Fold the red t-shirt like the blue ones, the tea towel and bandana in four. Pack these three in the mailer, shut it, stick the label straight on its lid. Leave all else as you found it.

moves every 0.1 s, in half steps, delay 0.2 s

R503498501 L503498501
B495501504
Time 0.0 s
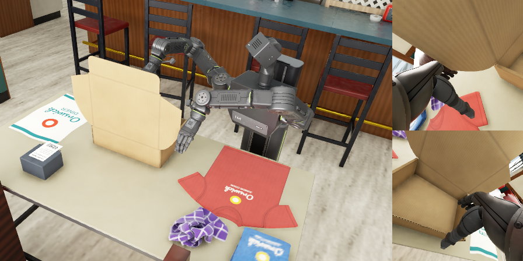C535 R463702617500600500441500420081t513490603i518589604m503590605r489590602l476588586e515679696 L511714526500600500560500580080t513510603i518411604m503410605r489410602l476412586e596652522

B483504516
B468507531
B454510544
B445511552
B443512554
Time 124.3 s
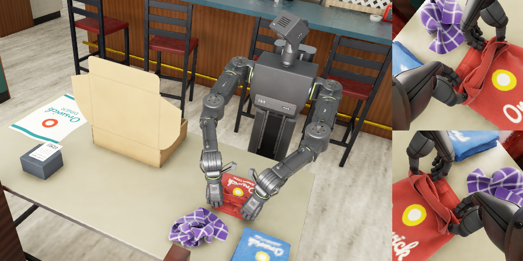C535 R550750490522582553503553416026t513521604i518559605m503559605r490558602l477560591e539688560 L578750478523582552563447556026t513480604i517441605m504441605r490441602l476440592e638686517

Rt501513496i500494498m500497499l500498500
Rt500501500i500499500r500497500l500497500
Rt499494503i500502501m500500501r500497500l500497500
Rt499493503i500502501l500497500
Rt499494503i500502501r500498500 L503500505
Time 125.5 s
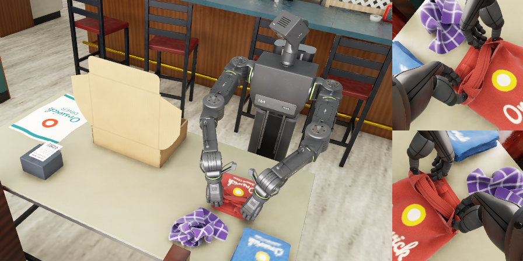C535 R550750490522582553503553416014t513528604i518555605m503555605r490550602l477552592e539688560 L578750478523582552563447556026t513480604i517441605m504441605r490441602l476440592e638686517

R499498503
R497498499 L502496499
R495496494 L500494491
R492492488 L497492486
R493492490t500499500 L498492487e424506541
Le441504534
hold
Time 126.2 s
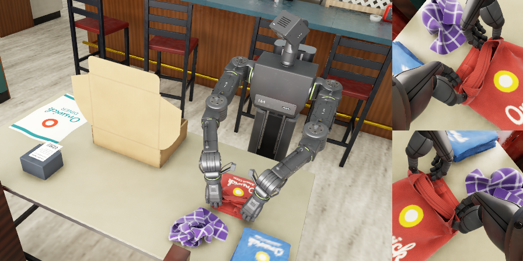C535 R549750488523582553503553416015t513528604i518555605m503555605r490550602l477552592e543688558 L578750476523582552563447556026t513480604i517441605m504441605r489441602l476440592e634686519

hold
hold
hold
hold
hold
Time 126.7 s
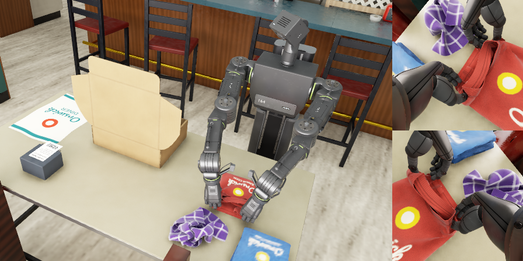C535 R548749487522582553503553415016t513527604i518555605m503555605r490550602l477552592e551687555 L577749475523582552563447556026t513480604i517441605m504441605r489441602l476440592e627687522

R501496506496500502500e465502511 L503496505497500504500t500501500i500499500m500499500r500499500l500498500
R501496506492502502500t500498500i500501500m500501500r500502500l500502500e430502525 L503496505494498505500
R501496506483502502500t500495500i500503500m500503500r500506500l500506500 L505496504488498511500
R503496505475504504500t500493500i500504500m500504500r500509500l500509500 L504494503481496516500
R502494504466504504500t500493500r500508500 L502494499475496522500
R501494497462506504500i500502500 L500494496470494524500e584484471
R497494490457506504500 L496494488467494528500
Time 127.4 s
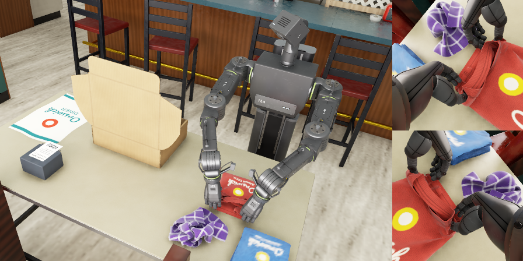C535 R548749486521586547501547412022t513523604i518557605m503558605r490555602l476557592e537687560 L577749474519586548565453559028t513481604i518440605m504440605r489440602l476438592e639685516

R494496483457506504500 L493494481465494529500
R491496478456506507500 L493496477465494529500
R488492477458506506500 L492494475466492526500
R487476480463508507500 L495480478471492522500
R484458486472508507500 L501464479476492514500
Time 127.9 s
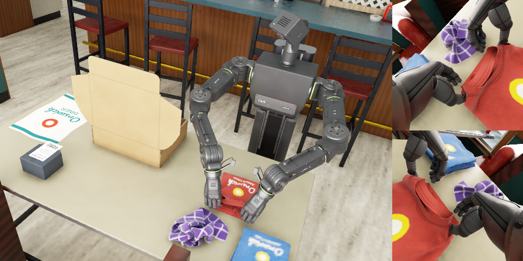C535 R547749483519596520496521402028t513519604i518559605m503559605r490560602l476561592e524687569 L575749470501596527568479570028t513481604i518440605m504440605r489440602l476438592e654682512

R482444496479508508500e477470512 L510448484482494509500
R481442503486506507500 L518444486484494504500
R476444514493506508500 L529444492488494499500e529462494
R476446523497506508500 L535446498492494497500e531456495
R470452533500506509500 L542450503494494496500e537460497
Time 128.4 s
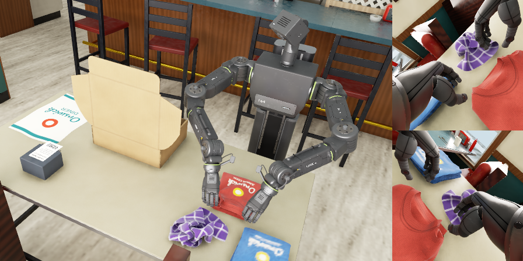C535 R543742479514599500491502400028t513519604i518559605m503559605r490560602l476561592e518683573 L575742465490599511566498575028t513481604i518440605m504440605r489440602l476438592e661678510

R471458540501506506500 L547456508495494496500
R473466543501504506500 L547462509497496495500
R476474541500504504500 L546472510497496495500
R481482534500502504500 L534478510
R488488524 L525488510498498496500
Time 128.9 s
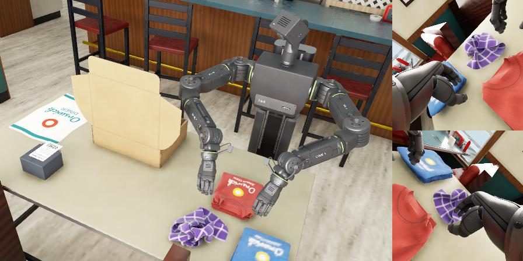C535 R537732486508600498486500401028t513519604i518559605m503559605r490560602l476561592e510677581 L584732465493600505563500578028t513481604i518440605m504440605r489440602l476438592e671670510

R494494514 L514492506
hold
hold
hold
hold
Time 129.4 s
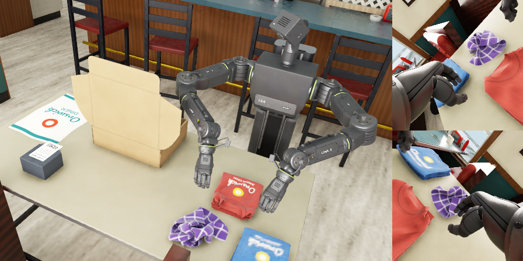C535 R535730489507600498486499401028t513519604i518559605m503559605r490560602l476561592e508676583 L588730466494600504562500579028t513481604i518440605m504440605r489440602l476438592e674668510

hold
hold
L500498500
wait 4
R505492509501502502500i500501500m500501500r500501500l500502500 L506494508500498500500t500501500i500499500m500499500r500499500
R507486519501504502500 L513488516499496498500
R515474535502506504500 L527476531498490496500
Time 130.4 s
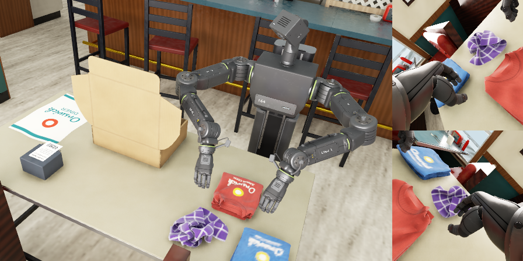C535 R535730489507600498486499401028t513519604i518559605m503559605r490560602l476561592e508676583 L588730466494600504562500579028t513481604i518440605m504440605r489440602l476438592e674668510

R523464554500508504500 L540464547498486496500
R532456571501512506500e478472531 L552454563497480495500
R539452586502514508500e478468536 L560450577496476493500
R545454596504514507500e480468535 L562454587496476493500e556464517
R545462603504514507500e481474534 L561462594496476493500e549468518
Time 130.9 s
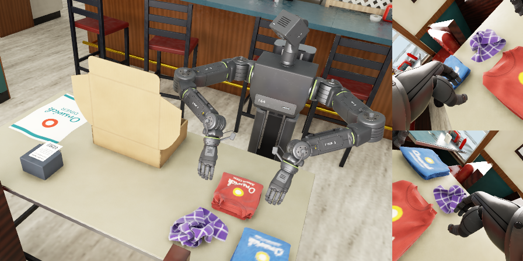C535 R539724499503600498479499402029t513519604i518560605m503560605r490561602l476563592e504672589 L596724475497600502554500584030t512482604i518439605m504439605r489439602l476438592e682663512

R551468604503512505500e486474530 L560468600497480495500
R553476603502512504500e490460525 L557476603500484496500
R553482596503510501500e496450518 L552482597501488497500
R551488586502508499500e501442511 L545486589e531484516
R541492567e505450504 L534492568502494499500e518480513
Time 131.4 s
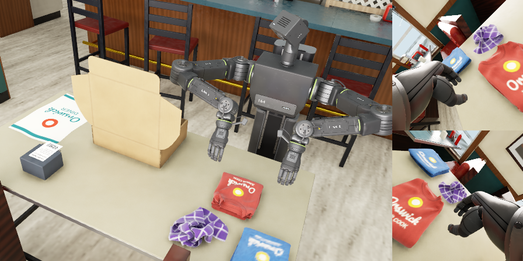C535 R549717519499600499471498404029t513519604i518560605m503560605r490561602l476563592e501665595 L607718494499600499542501591030t512482604i518439605m504439605r489439602l476438592e693658516

R528496546502504499500e507462501 L523496549e511478508
R516498528 L513498529
hold
hold
hold
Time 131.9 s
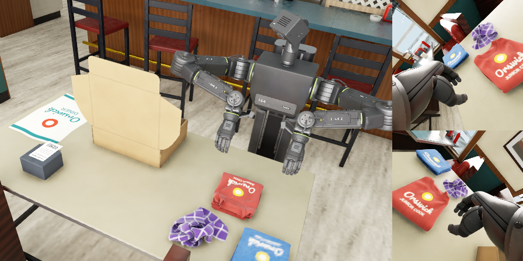C535 R554717528500600499468499405029t513519604i518560605m503560605r490561602l476563592e502659596 L612717503499600500539500592030t512482604i518439605m504439605r489439602l476438592e696655517

hold
B500499500
B500496500
B499491500
B499486500
B499481500
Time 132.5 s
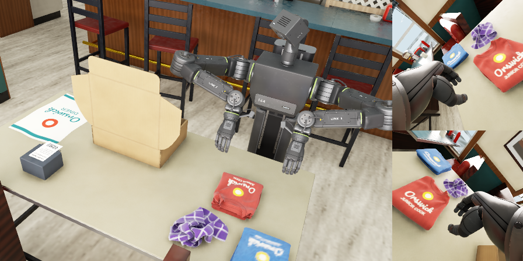C535 R554717529500600500468500405029t513519604i518560605m503560605r490561602l476563592e501658597 L611717504499600500539500592030t512482604i518439605m504439605r489439602l476438592e694655518

B498476500
B498471500
B498467500
B498462501
B497458501
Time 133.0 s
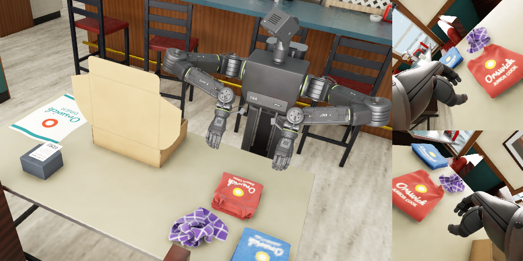C535 R544716534500600500468500405029t513519604i518560605m503560605r490561602l476563592e492658601 L601717509500600500539500592030t512482604i518439605m504439605r489439602l476438592e686655523

B496454500
B496450500
B496446500
B496442501
B496439500
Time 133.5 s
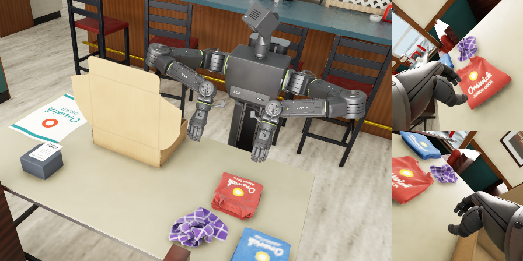C535 R524716545500600500468500405029t513519604i518560605m503560605r490561602l476563592e473658611 L581717520500600500539500592030t512482604i518439605m504439605r489439602l476438592e667655533

B496436501
B495433500
B495431501
B495429500
B495426501
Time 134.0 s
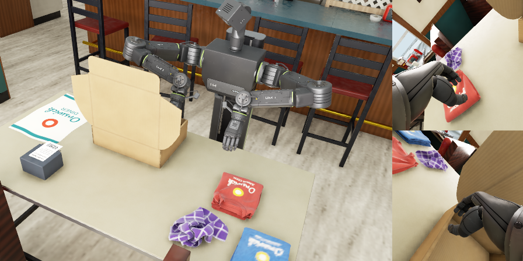C535 R495717559500600500469500405029t513519604i518560605m503560605r490561602l476563592e445658625 L552717534500600500539500592030t512482604i518439605m504439605r489439602l476438592e639655547

B494424500
B494423501
B495423500
B495422501
B495421501
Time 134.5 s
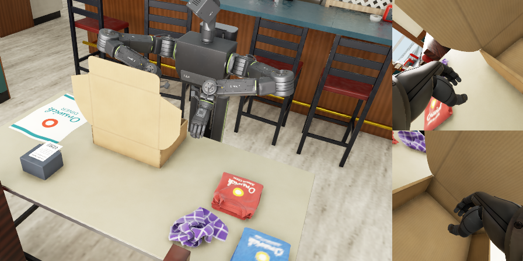C535 R461717577500600500469500405029t513519604i518560605m503560605r490561602l476563592e411658642 L518717552500600500539500592030t512482604i518439605m504439605r489439602l476438592e605655565

B494420501
B494421500
B494422500
B495423500
B495423501
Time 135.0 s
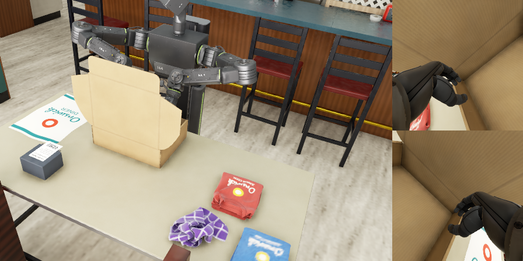C535 R425717595500600500469500405029t513519604i518560605m503560605r490561602l476563592e375658660 L482717570500600500539500592030t512482604i518439605m504439605r489439602l476438592e570655583

B495425501
B495427501
B495429500
B495431500
B495434500
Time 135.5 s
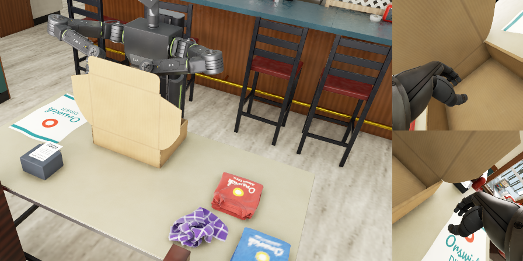C535 R391717612500600500469500405029t513519604i518560605m503560605r490561602l476563592e341658677 L448717588500600500538500592030t512482604i518439605m504439605r489439602l476438592e535655601

B495437501
B496440501
B496443501
B496447500
B496451500
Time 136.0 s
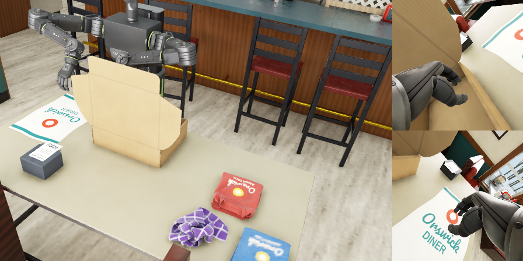C535 R362717627500600499469500405029t513519604i518560605m503560605r490561602l476563592e311658692 L419717603500600500538500592030t512482604i518439605m504439605r489439602l476438592e506655616

B497455500
B497459500
B498463500
B498467500
B498472501
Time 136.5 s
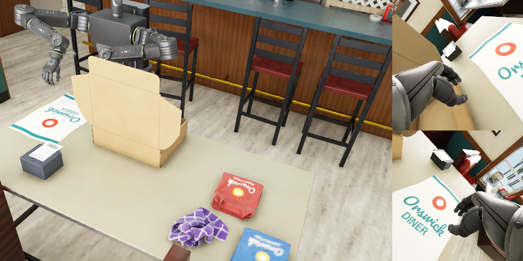C535 R339717638500600500469500405029t513519604i518560605m503560605r490561602l476563592e286658705 L396717614500600500538500592030t512482604i518439605m504439605r489439602l476438592e480655629

B498477501
B499483500
B499487500
B499492500
hold
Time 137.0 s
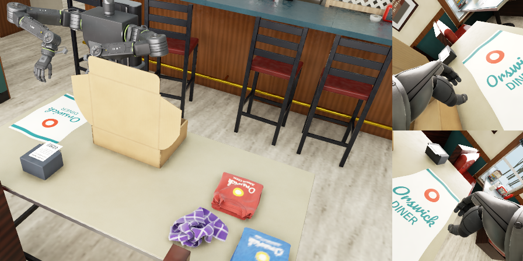C535 R329717643500600499470500405029t513519604i518560605m503560605r490561602l476563592e276658710 L387717619500600500538500592030t512482604i518439605m504439605r489439602l476438592e470655634

hold
hold
hold
hold
hold
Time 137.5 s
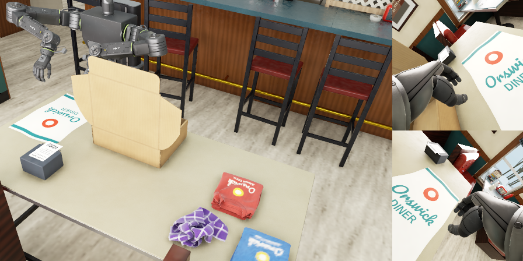C535 R329717644500600500470500405029t513519604i518560605m503560605r490561602l476563592e275658710 L386717619500600500538500592030t512482604i518439605m504439605r489439602l476438592e470655634

hold
R501488502e500492500 L501490502e499490498
R501474502e500476500 L501474502e499476498
R501454502e500458500 L501454502e500458500
R501438502e500446500 L501438502e501446502
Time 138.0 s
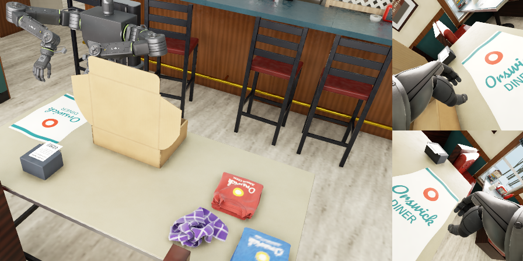C535 R329715643500600500470500405029t513519604i518560605m503560605r490561602l476563592e275657710 L386715619500600500538500592030t512482604i518439605m504439605r489439602l476438592e470654634

R501434502e500442500 L501434502e501442502
R501434502e500442500 L501434502e500442500
R501438502e500442500 L501438502e499442498
R501438502e500440500 L501438502e497440499
R501440502e500440500 L501440502e497440499
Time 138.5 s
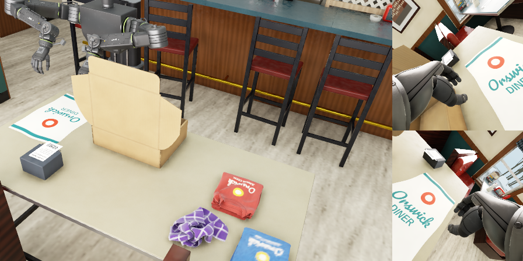C535 R329704643500600499470499405029t513519604i518560605m503560605r490561602l476563592e275648711 L386704619500600500538500592030t512482604i518439605m504439605r489439602l476438592e470645635

R502442504e500442500 L499442503e497442499
R502450504e501448497 L500450504e497448499
R501464502e500458496 L501464502e496458497
L501480502
hold
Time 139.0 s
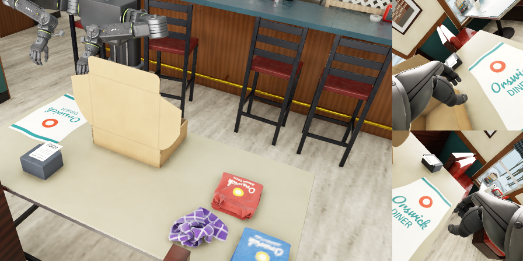C535 R329692644500600500470500405029t513519604i518560605m503560605r490561602l476563592e275635711 L386692619500600500538500592030t512482604i518439605m504439605r489439602l476438592e470632635

hold
hold
hold
R497504499 L497504499
R494514492e505496493 L490514494500498500500
R487532480500502500500e507492487 L478530482500496500500
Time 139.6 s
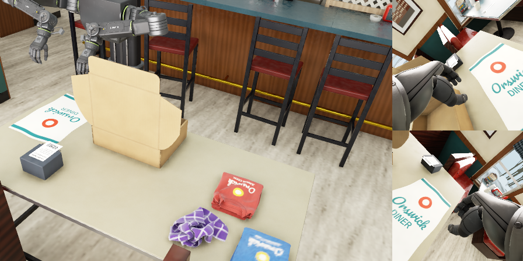C535 R329692643500600500470500405029t513519604i518560605m503560605r490561602l476563592e275633710 L386692619500600500538500592030t512482604i518439605m504439605r489439602l476438592e470630634

R480546465500504500500 L467546470500492500500
R471562452 L456562457500490500500
R466572443500504500500 L450572449498488501500
R466578437500504500500 L446578442498488501500
R465582435498506501500 L449580439498486501500e424542478
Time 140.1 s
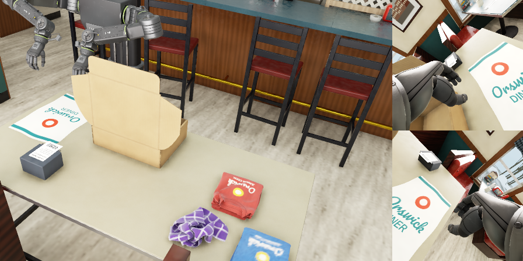C535 R325700637500600500468500405029t513519604i518560605m503560605r490561602l476563592e276634708 L381700614500600501534499594030t512482604i518439605m504439605r489439602l476438592e463633631

R466582432498506501500 L453582434498486501500
R465582430498506501500 L457580432498486501500
R465578428 L461580428498490501500
R466576425498504501500 L464576424498492501500
R465572422498504501500 L467574418
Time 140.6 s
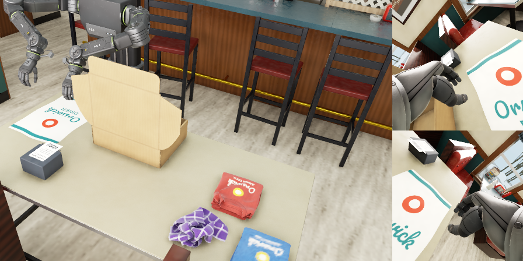C535 R318716624500600501465501407029t513519604i518560605m503560605r490561602l476563592e280643700 L371716601500600501525499597030t512482604i518439605m504439605r489439602l476438592e449642627

R465570419497504499500 L468570415e436554501
R465568417497504499500 L471568412e436552506
R465568417 L472568413e427554510
R466572421496504502500 L472572418
R468578429496504502500 L475578425
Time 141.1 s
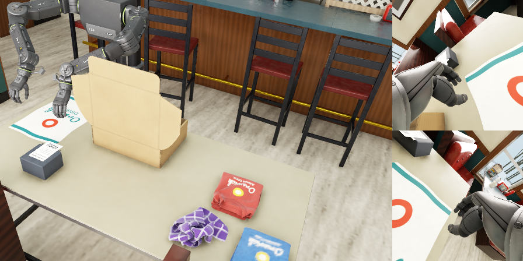C535 R311731607501600501462501407029t513519604i518560605m503560605r490561602l476563592e287653691 L364731584500600501523499597030t512482604i518439605m504439605r489439602l476438592e437652627

R475582443 L479580441
R482578460 L484578456
R489564474 L491564473
R495546487 L495546487
L500524496
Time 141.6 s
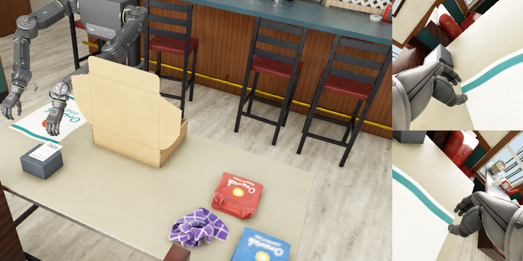C535 R305747594501600500461501408029t513519604i518560605m503560605r490561602l476563592e300666683 L359747571500600501523499597030t512482604i518439605m504439605r489439602l476438592e422666631

L502510499
L501502502
hold
hold
hold
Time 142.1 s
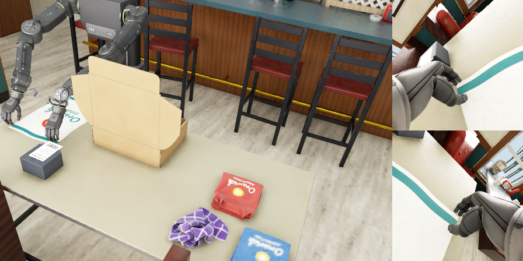C535 R305751593500600500461500408029t513519604i518560605m503560605r490561602l476563592e305671681 L358751569500600500523500597030t512482604i518439605m504439605r489439602l476438592e417672634

R501502502 L502500504
R501506502 L501506502
R500514500 L501512502
R501516502 L503516501
R501518502 L501518502
R502514504 L501514502
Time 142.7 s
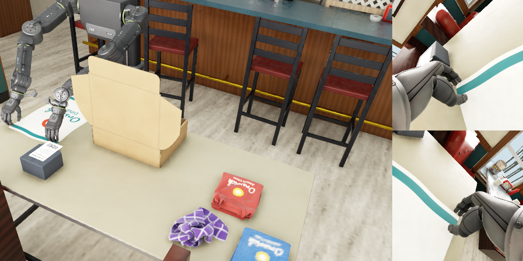C535 R304753592500600499461500408029t513519604i518560605m503560605r490561602l476563592e307673681 L358753569500600500523500597030t512482604i518439605m504439605r489439602l476438592e415674636

R502508504 L502508504
hold
hold
hold
R504498507t500501500i500498500m500498500r500497500l500497500 L504498507t500498500i500502500m500502500r500503500l500503500
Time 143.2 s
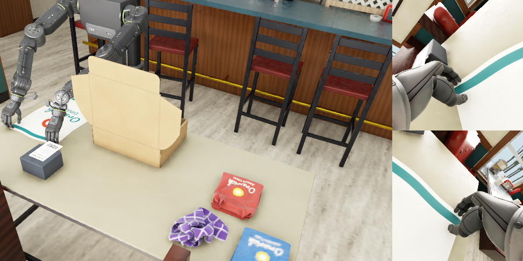C535 R304755592500600499461499408029t513519604i518560605m503560605r490561602l476563592e309675680 L358755568500600500523500597030t512482604i518439605m504439605r489439602l476438592e413676638

R505498511t500503500i500496500m500496500r500494500l500494500 L505498511t500496500i500505500m500505500r500505500l500505500
R505498513i500496500m500496500 L505498513r500505500l501505500
R506498512t500503500i500496500m500496500r500494500l501494500 L505498515t500496500i500505500m500505500r500505500l501505500
R506498512t500503500i500496500m500496500r500494500l501495500 L505498513t500496500i500505500m500505500r500505500l500505500
R504498512i500496500m500496500r500494500l500495500 L506498512i500505500r500505500l500505500
R504498512t500503500i500495500m500496500r500494500l500495500e496492497 L504498512t500497500i500505500m500505500r500505500l500505500
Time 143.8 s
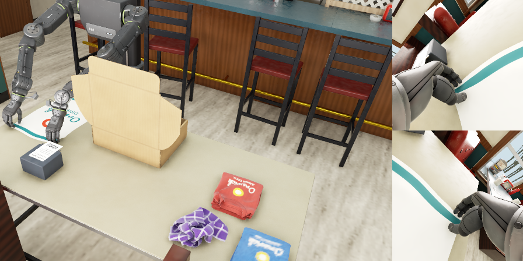C535 R305755594500600499461499408022t513522604i518556605m503556605r490554602l477556592e307674681 L358755570500600500523500597020t513478604i517444605m504445605r489445602l477444592e415675636

R504498512i500495500m500496500r500494500l500495500e496492497 L504498512t500497500i500505500m500505500r500505500l500505500
R505498511t500503500i500495500m500496500r500494500l500495500 L504498512t500496500i500505500m500505500r500505500l500505500
R505498511t500503500i500495500m500496500r500494500l500495500 L504498512t500496500i500505500m500505500r500505500l500505500
R505498511t500503500i500495500m500495500r500494499l500495500 L505498511t500496500i500506500m500505500r500506500l500505500
Rt500504501i500494500r500494499l500495500 Lt500496500i500506500m500505500r500506500l500505500
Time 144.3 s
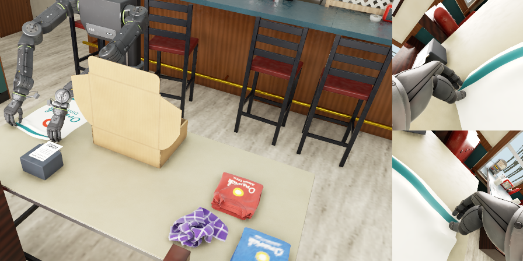C535 R306755595500600499461499408012t513525604i518550605m503550605r489545603l477549592e305672681 L359755571500600500523500597009t513473604i518451606m504452605r489453602l477452592e417674635

Ri500494499m500495500l500495500 L504498507t500496500i500506499m500505500r500506500l500505500
Rt500504500i500494499m500495500l500495500 Lt500495500i500507498m500505500r500505500l500505500
Rt500506500i500494499m500495500 Lt500494500m500505500
Rt500507499m500495500 Lt500493500
Rt500506500i500497499m500495500 Lt501488496i499506498m500504498
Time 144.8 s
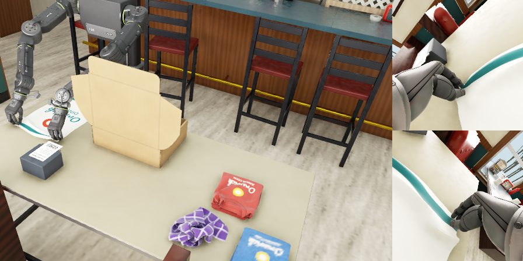C535 R306755596500600499461499408002t513529605i518542605m503544605r489539602l476542592e305672682 L359755572500600500523500597000t513470605i518457606m504458606r489460603l476458592e418673635

Rt500507500 Lt503471486i498515493m501509494
Rt500507499 Lt506458473i497524487m502515491
Rt500509498 Lt507455469i497525485m502516491
Rt502521491i498490495m501495497 Lt507456470
Rt505535480i497482490m502491494
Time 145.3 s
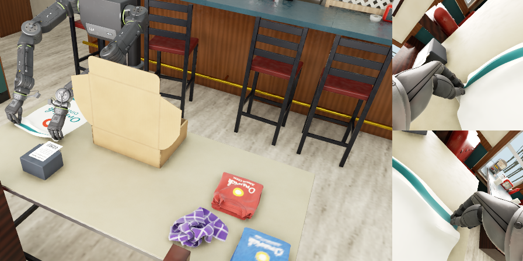C535 R306755596500600499461500408000t512533606i518540605m503538606r489538602l476540592e305672682 L359755572500600500523500597000t513468605i518459605m503459606r489462603l476460592e418673634

Rt508543468i495476485m502488491
R502496504t508539471i494479487m502488492
R502490504t508534474 L502494504
R503480505t507530477i496480487 L503484505498500501500e505484493
R505464509498500501500 L505466509496500500500
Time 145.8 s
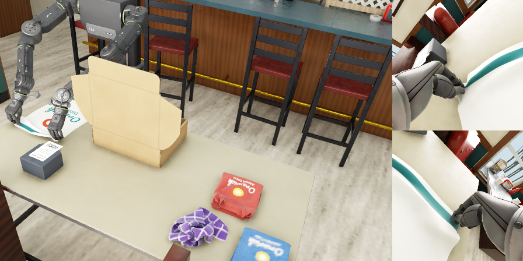C535 R306755596500600499461500408000t512546601i518536603m503537604r489538602l476540592e305672682 L359755572500600500523500597000t513467605i518459605m503460606r489462603l476460592e418673634

R507448514496498502500 L507448514494500501500
R510434520493496504500 L510432520492502502500
R513426525493494504500t501490505i500506502m500504501r500503500l500501500 L513426525492502502500
R515424530490494503500i501506501r500504500l500504500 L516422532492504502500
R516428537490492503500t500490504i501506500e452452529 L518426536492504502500e549442482
